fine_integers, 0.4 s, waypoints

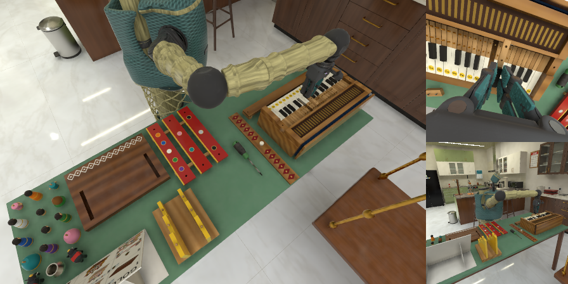R 746 -243 207, 0 0 -100, -63 -78 0, 12. Base. Camera 535 -970 890, -15 47 -87, 96 28 -1
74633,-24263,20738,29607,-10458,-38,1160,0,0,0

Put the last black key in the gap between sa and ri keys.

74556,-24460,20775,29632,-10470,-32,675,0,0,550
